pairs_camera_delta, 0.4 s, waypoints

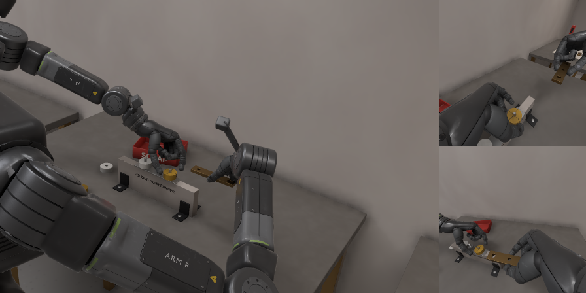R -9 67 1167, -64 43 63, 53 -35 77, 9, tips 15 30 124, 15 61 126, 6 45 63, -10 43 56, -22 41 51. L -130 56 1298, 19 98 -7, -88 14 -45, 28, tips 15 -17 125, 15 -77 126, 6 -43 74, -10 -40 66, -21 -39 59. Base. Camera 787, 10 -88 -47

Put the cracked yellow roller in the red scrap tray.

R: position x=+0 y=+0 z=+0 grip=-9 thumb thumb_x=+1 thumb_y=+13 thumb_z=-4 index index_x=+2 index_y=-14 index_z=-4 middle middle_x=+0 middle_y=+0 middle_z=+0 ring ring_x=+0 ring_y=-1 ring_z=+0 little little_x=+0 little_y=+0 little_z=+0 | L: position x=-1 y=+10 z=+6 rotation rx=+0.1 ry=-0.1 rz=-0.1 grip=+1 thumb thumb_x=+0 thumb_y=+0 thumb_z=+0 middle middle_x=+0 middle_y=+0 middle_z=+0 ring ring_x=+0 ring_y=+0 ring_z=+0 little little_x=+0 little_y=+0 little_z=-1 | base forward=+0 left=+0 turn_left=+0.0
